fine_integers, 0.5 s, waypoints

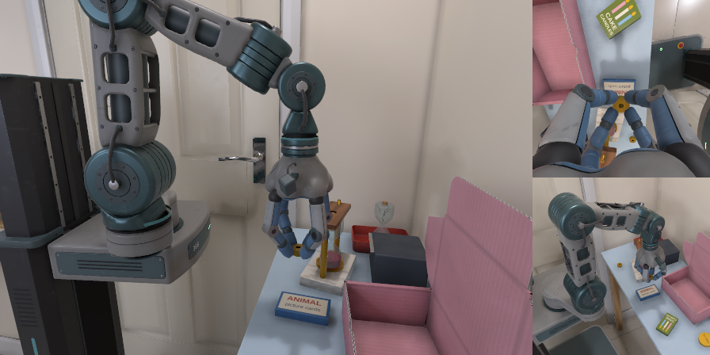R 401 -146 156, 1 -1 -100, -57 82 -1, 22, tips 0 -21 156, 20 0 157, 0 20 157, -20 0 157. Base. Camera 388 -638 406, -8 96 -26, 100 8 0
40108,-14611,15635,-9295,29917,-130,2169,0,-2064,15637,2020,0,15736,0,2005,15692,-2028,0,15674,0,0,0

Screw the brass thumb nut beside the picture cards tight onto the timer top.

44875,-5377,20957,-18855,25091,-19,690,0,-1276,15276,533,0,15000,0,571,14991,-623,0,14958,-8,1,2
